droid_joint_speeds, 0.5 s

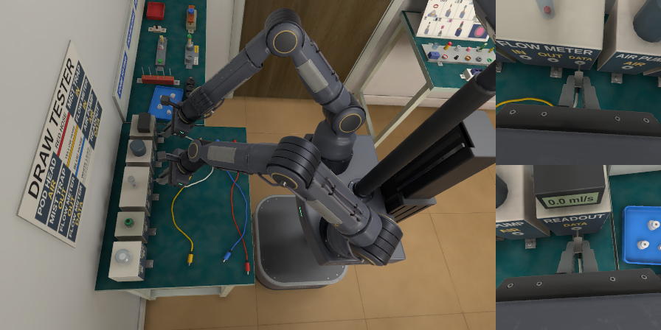R joints -3 45 -10 93 120 -9 49, 636 -236 54, 57 0 -82, 0 -100 0, 11. L joints -35 65 -11 77 119 -28 79, 635 -55 52, 59 1 -80, 1 -100 0, 11. Torso joints 494. Base. Camera 496 371 986, -14 -45 -88, -99 5 13

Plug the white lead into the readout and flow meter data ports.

[0.09, 0.04, 0.13, -0.11, 0.03, -0.09, -0.09, 1.00, 0.07, 0.04, 0.06, -0.12, 0.03, -0.05, -0.10, 1.00, 0.000, 0.000, 0.000, 0.000]
